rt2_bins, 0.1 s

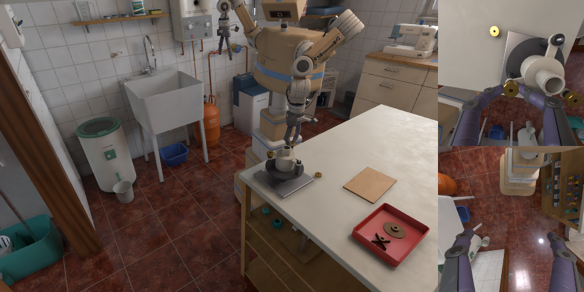R 337 -83 387, 0 0 -100, 0 100 0, 126, tips 0 -74 146, 0 74 147. L 313 527 147, 0 0 -100, 91 41 0, 20, tips 0 19 146, 0 -18 146. Base. Camera 898 1208 702, -30 -78 -55, -92 39 -5

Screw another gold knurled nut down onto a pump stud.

0 128 128 128 128 128 128 0 128 128 128 128 128 128 128 128 128 129 129 85 244 128 128 128 128 128 128 128 128 128
